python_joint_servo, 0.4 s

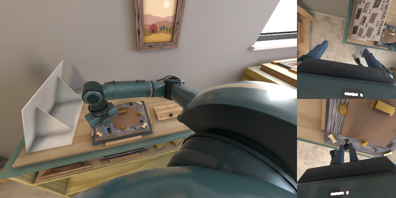R joints 61 36 -68 109 69 -101 68, 419 -134 82, 0 0 -100, -4 -100 0, 16. L joints 112 35 -79 60 96 -99 -6, 596 253 413, 29 -19 -94, -56 -83 -1, 110. Torso joints 447. Base. Head -45 42. Camera 88 -59 522, 52 -53 -67, -71 -71 0
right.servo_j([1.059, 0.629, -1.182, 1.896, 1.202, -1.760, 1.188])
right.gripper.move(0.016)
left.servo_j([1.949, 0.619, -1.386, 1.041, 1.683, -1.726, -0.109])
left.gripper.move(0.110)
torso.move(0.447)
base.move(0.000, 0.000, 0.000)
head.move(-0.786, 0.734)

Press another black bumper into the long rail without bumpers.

right.servo_j([1.041, 0.628, -1.193, 1.887, 1.181, -1.739, 1.181])
right.gripper.move(0.000)
head.move(-0.784, 0.734)
